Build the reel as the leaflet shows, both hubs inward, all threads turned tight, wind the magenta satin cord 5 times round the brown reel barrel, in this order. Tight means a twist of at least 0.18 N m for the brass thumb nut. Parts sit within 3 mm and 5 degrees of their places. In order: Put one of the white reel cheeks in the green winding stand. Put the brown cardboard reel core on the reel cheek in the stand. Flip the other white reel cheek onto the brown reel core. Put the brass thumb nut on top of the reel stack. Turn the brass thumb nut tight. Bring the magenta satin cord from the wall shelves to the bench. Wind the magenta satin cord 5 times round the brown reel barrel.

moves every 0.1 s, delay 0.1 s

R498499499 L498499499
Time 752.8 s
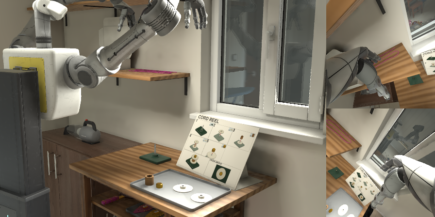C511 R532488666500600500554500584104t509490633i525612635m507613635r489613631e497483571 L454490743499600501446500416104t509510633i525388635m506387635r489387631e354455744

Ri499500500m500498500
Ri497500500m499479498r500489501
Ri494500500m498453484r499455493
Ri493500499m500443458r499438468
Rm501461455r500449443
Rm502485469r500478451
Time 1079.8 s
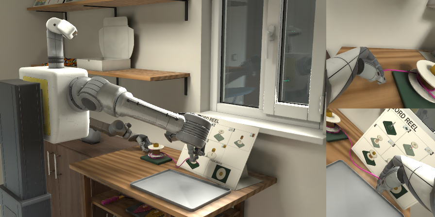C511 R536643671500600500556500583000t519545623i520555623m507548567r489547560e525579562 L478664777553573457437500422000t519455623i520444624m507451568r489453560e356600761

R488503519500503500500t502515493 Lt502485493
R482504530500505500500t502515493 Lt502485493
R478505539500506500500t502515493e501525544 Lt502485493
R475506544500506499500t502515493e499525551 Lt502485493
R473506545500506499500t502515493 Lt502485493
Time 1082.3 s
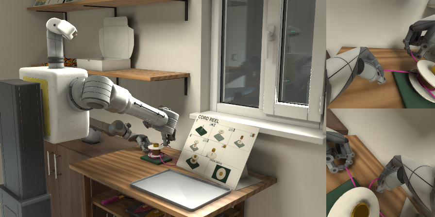C511 R504652765500600499542500591000t519545623i520555623m507548567r489547560e501591653 L478664777553573457437500422000t519455623i520444624m507451568r489453560e355599761

R487498509501488500500t502515493e493495511 Lt502485493
R491498506501492500500t502515493 Lt502485493
R496498502t502515493 Lt502485493
Rt502515493 Lt502485493
Rt502515493 Lt502485493
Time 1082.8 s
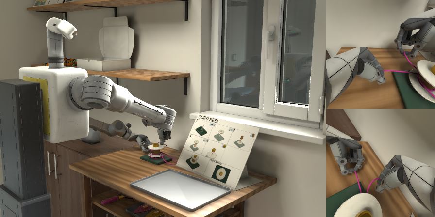C511 R499652770501600500526500597000t519545623i520555623m507548567r489547560e499588657 L478664777553573457437500422000t519455623i520444624m507451568r489453560e355599761

Rt502515493 Lt502485493
Rt502515493 Lt502485493
Rt502515493 Lt502485493
R500499497t502515493 Lt502485493
Rt502515493 Lt502485493
Rt502515493 Lt502485493
Rt502515493 Lt502485493
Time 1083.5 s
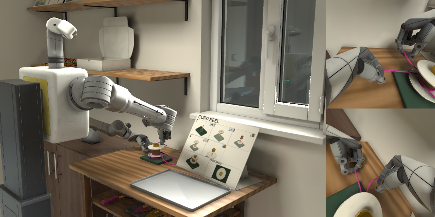C511 R499652769500600500526500596000t519545623i520555623m507548567r489547560e499589656 L478664777553573457437500422000t519455623i520444624m507451568r489453560e355599761

Rt502515493 Lt502485493
Rt502515493 Lt502485493
R495499498500497500500t502515493 Lt502485493
R489498498500494500500t502515493 Lt502485493
R481498499500490500500t502515493 Lt502485493
R473498499500485501500t502515493 Lt502485493
R469498497500483501500t502515493 Lt502485493
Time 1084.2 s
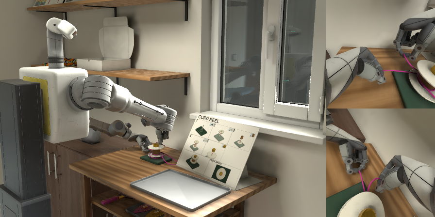C511 R493652770500600500515500599000t519545623i520555623m507548567r489547560e499588657 L478664777553573457437500422000t519455623i520444624m507451568r489453560e355599761

R470498494500483500500t502515493 Lt502485493
R471498488500486500500t502515493 Lt502485493
R470498480500490501500t502515493e508501491 Lt502485493
R472499473500493501500t502515493 Lt502485493
R476499469500494501500t502515493 Lt502485493
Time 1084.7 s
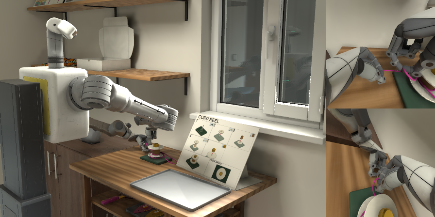C511 R478651765500600500491500600000t519545623i520555623m507548567r489547560e502588654 L478664777553573457437500422000t519455623i520444624m507451568r489453560e355599761

R484499465499496501500t502515493 Lt502485493
R492499462499498500500t502515493 Lt502485493
R499500460t502515493 Lt502485493
R503500459t502515493 Lt502485493
R509499460499502501500t502515493 Lt502485493
